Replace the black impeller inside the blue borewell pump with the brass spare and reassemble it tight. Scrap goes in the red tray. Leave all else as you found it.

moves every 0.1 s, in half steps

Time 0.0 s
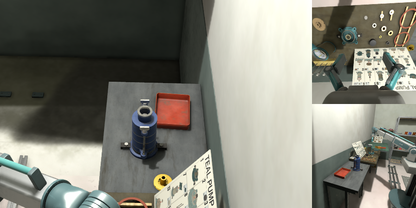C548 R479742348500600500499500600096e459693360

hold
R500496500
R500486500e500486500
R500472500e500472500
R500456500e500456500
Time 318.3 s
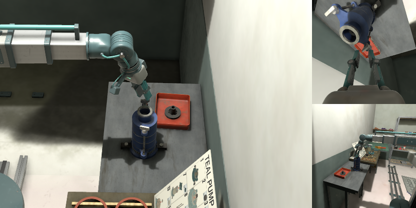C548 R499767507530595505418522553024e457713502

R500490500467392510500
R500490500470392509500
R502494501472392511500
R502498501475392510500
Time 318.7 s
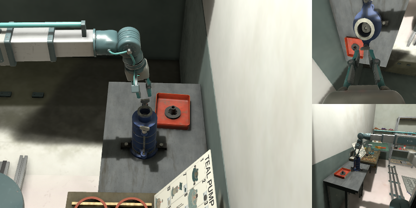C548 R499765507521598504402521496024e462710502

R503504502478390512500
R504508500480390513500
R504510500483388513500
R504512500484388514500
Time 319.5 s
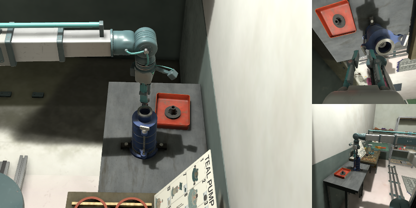C548 R500769507502600500477501403027e474711505

R502502501500466504500
R500502500499482502500
hold
R500500500500498500500
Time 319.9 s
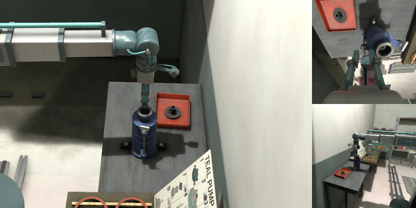C548 R501769507500600500493500400027e476712505

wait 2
R500510500
R500520500
R502528501
R502526501
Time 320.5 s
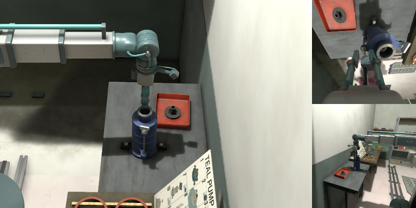C548 R501772507500600500493500400027e476714505

R502518501
hold
hold
R500500500500500500473
hold
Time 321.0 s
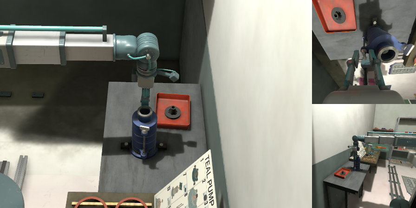C548 R501774507500600500493500400027e476716505

hold
hold
hold
hold
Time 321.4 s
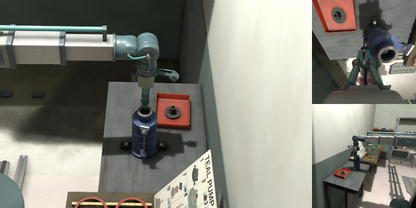C548 R501774507500600500493500400005e476716505

hold
hold
R500500500500504500500
R500500500500528500500
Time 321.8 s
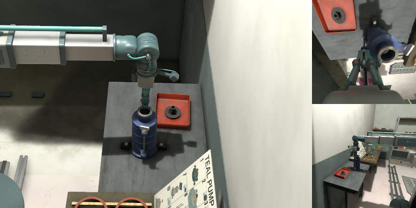C548 R501774507500600500492500400005e476716505

R500500500500558500500
R500500500500590500500
R500500500500610500500
R500500500500622500500
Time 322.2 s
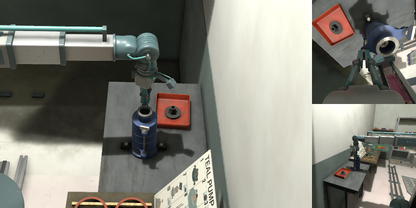C548 R501774507500600500448500414005e476716505

R500500500500626500500
R502500501500626500500
R502500501500626500500
R502500501500628500500
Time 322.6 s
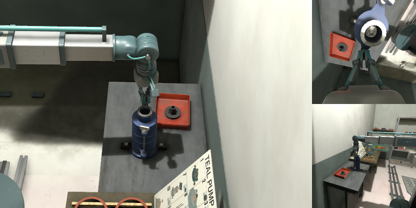C548 R501774507500600500403500474005e476716505

R503500502500628500500
R503500502500628500500
R503500502500628500500
R505500503500628500500
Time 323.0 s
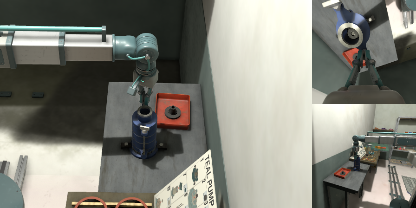C548 R500774507500600500413500550005e476716505

R505500503500628500500
R506500502500628500500
R506500502500626500500
R506500502500626500500
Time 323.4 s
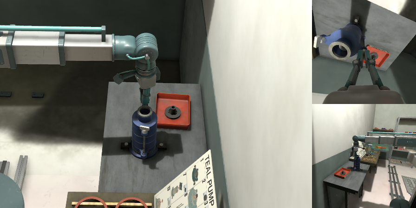C548 R500774507500600500474500596005e475716505

R507500500500628500500
R507500500500628500500
R507500500500628500500
R507500497500628500500
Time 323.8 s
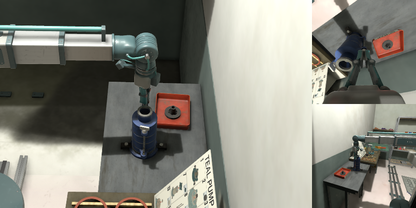C548 R500774508500600500549500587005e475716505

R507500497500628500500
R507500497500628500500
R505500496500628500500
R505500496500628500500
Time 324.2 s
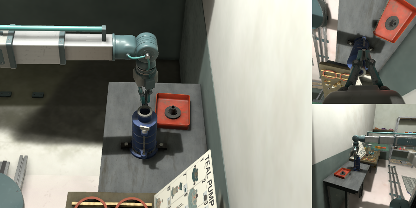C548 R500774508500600500593500537005e476716505

R505500496500628500500
R503500495500626500500
R503500495500626500500
R502500497500628500500
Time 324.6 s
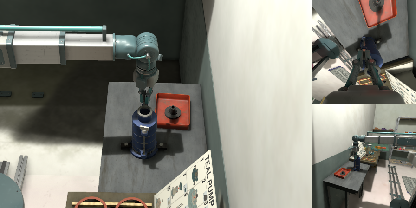C548 R501774508500600500588500452005e476716505

R502500497500626500500
R500500496500612500500
R500500496500594500500
R499500497500560500500
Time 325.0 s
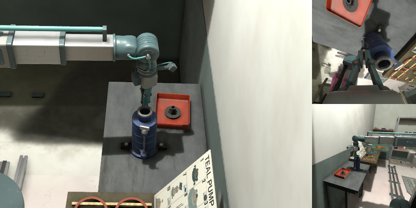C548 R501774507500600500536500407005e476716505

hold
hold
hold
hold
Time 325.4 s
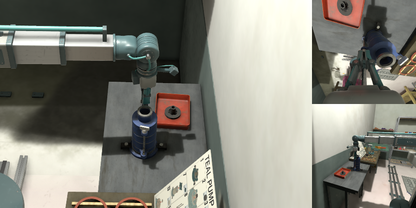C548 R501774507500600500524500403005e476716505

R499500497500500500520
hold
hold
hold
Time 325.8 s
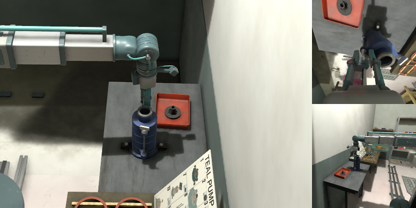C548 R501774507500600500524500403026e476716505

hold
hold
R500496500500496500500
R500486500500488500500
R500478500500478500500
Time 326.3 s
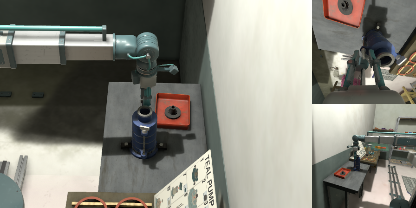C548 R501773507500600500528500404026e476716505

R500474500500466500500
R500480500500442500500
R502488501500412500500
R500494500500388500500
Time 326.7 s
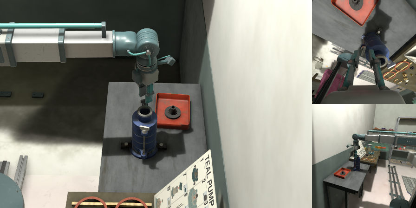C548 R501770507500600500563500423026e476712505

R500498500500376500500
R500500500500372500500
R500500500500370500500
R500500500500370500500
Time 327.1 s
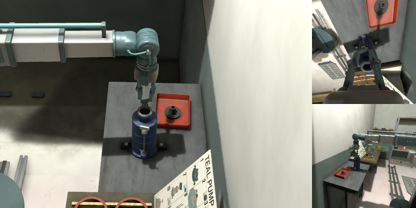C548 R501770507500600500599500490026e476712505

R500500500500370500500
R500500500500372500500
R500500500500372500500
R500500500500372500500
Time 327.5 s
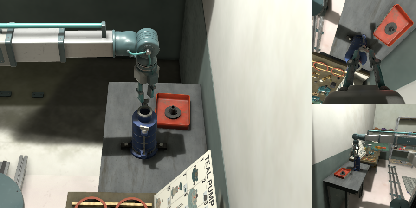C548 R501770507500600500577500563026e476712505

R500500500500370500500
R500500500500370500500
R500500500500370500500
R500500500500372500500
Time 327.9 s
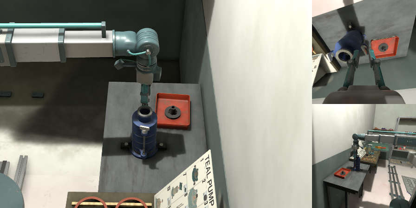C548 R501770507500600500509500600026e476712505

R500500500500372500500
R500500500500370500500
R500500500500370500500
R500500500500370500500
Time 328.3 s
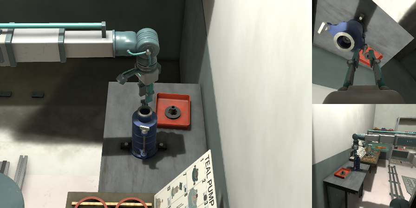C548 R501770507500600500436500576026e476712505

R500500500500372500500
R500500500500372500500
R500500500500372500500
R500500500500370500500
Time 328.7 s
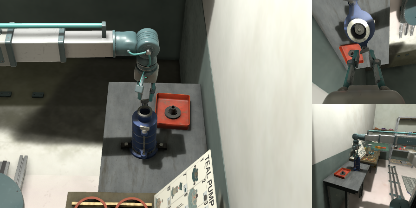C548 R501770507500600500402500518026e476712505

R500500500500370500500
R500500500501370498500
R500500500501372498500
R500500500500372500500
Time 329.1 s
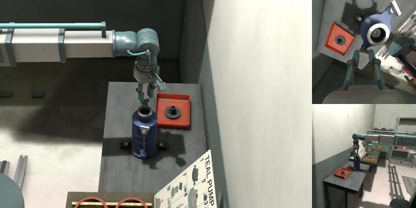C548 R501770507500600500418500443026e476712505

R500500500500372500500
R500506500500386500500
R500514500500412500500
R500522500500440500500
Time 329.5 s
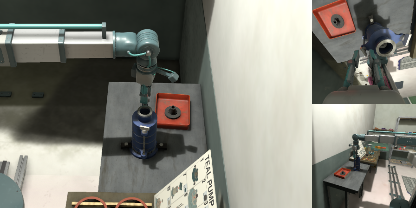C548 R501771507500600500478500402026e476713505

R500526500500460500500
R500522500500476500500
R500512500500488500500
R500504500
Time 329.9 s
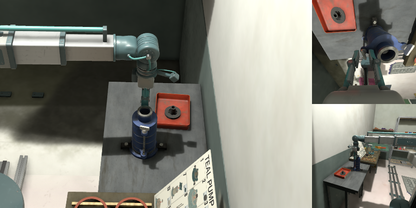C548 R501774507500600500493500400026e476716505

hold
R500500500500500500474
hold
hold
hold
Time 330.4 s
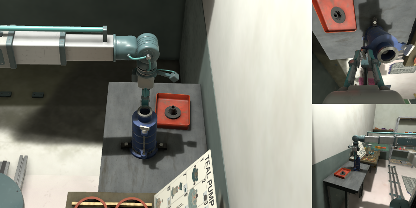C548 R501774507500600500493500400015e476716505

hold
hold
hold
hold
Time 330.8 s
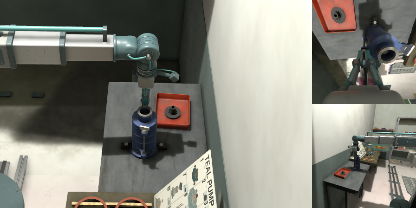C548 R501774507500600500493500400005e476716505

R500500500500516500500
R500500500500542500500
R500500500500574500500
R500500500500600500500
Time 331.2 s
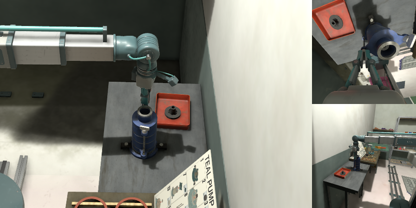C548 R501774507500600500472500404005e476716505

R500500500500618500500
R500500500500624500500
R500500500500626500500
R502500501500628500500
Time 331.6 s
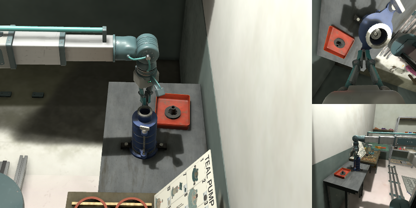C548 R501774507500600500415500448005e476716505

R502500501500628500500
R503500502500628500500
R503500502500628500500
R503500502500628500500
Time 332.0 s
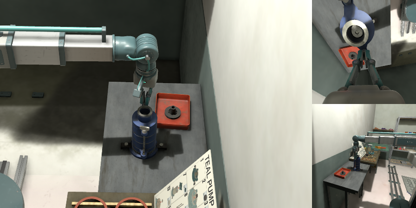C548 R500774507500600500405500532005e476716505

R503500502500628500500
R505500503500626500500
R506500502500626500500
R506500502500628500500
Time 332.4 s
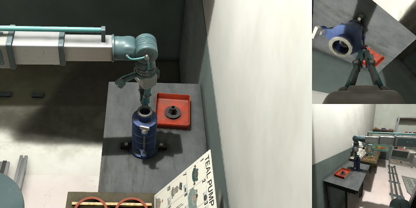C548 R500774507500600500447500585005e475717505

R506500502500628500500
R507500500500628500500
R507500500500628500500
R507500500500628500500
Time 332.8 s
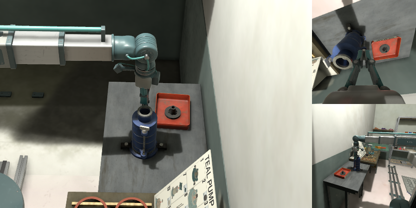C548 R500774507500600500531500595005e475717505

R507500500500628500500
R507500497500628500500
R507500497500626500500
R507500497500626500500
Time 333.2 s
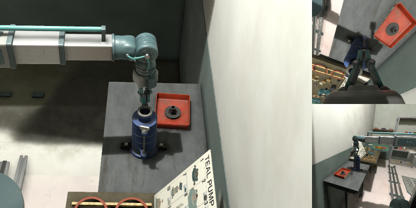C548 R500775508500600500589500546005e475717506

R505500496500628500500
R505500496500628500500
R505500496500628500500
R503500495500628500500
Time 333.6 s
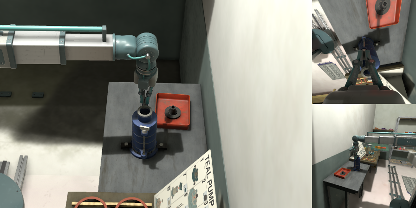C548 R501775508500600500595500470005e476717506

R503500495500628500500
R502500497500628500500
R500500496500620500500
R500500496500604500500
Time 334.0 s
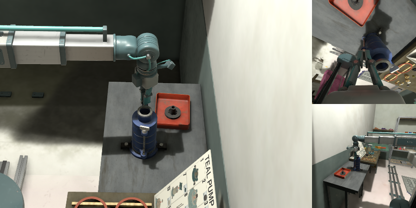C548 R501775508500600500549500413005e476717505

R499500497500576500500
R499500497500542500500
hold
R499500497500504500500
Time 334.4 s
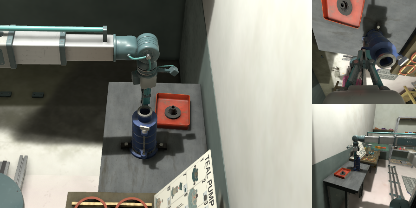C548 R501775507500600500524500403005e476717505

hold
hold
R499500497500500500520
hold
hold
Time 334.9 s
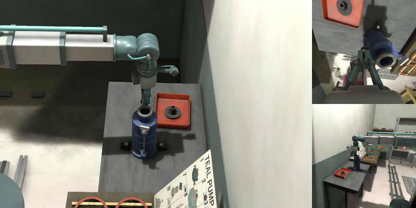C548 R501775507500600500524500403008e476717505

hold
hold
hold
R500496500500494500500
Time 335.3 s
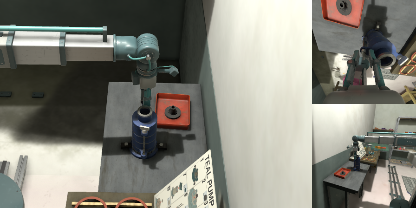C548 R501775507500600500524500403026e476717505

R500486500500488500500
R500478500500476500500
R500474500500466500500
R500480500500442500500
